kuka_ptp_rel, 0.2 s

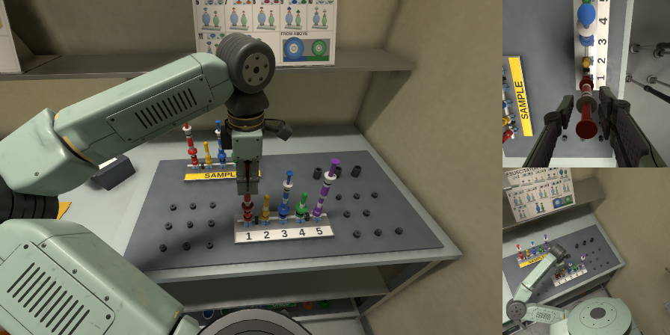R joints -70 107 60 122 59 104 23, 566 24 197, 0 0 -100, -99 -11 0, 35. Torso joints 558. Base. Camera 239 3 534, 74 3 -67, 4 -100 0

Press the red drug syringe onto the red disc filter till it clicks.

PTP_REL {A1 0.06, A2 0.30, A3 -0.40, A4 -0.42, A5 -0.38, A6 0.30, A7 0.07}
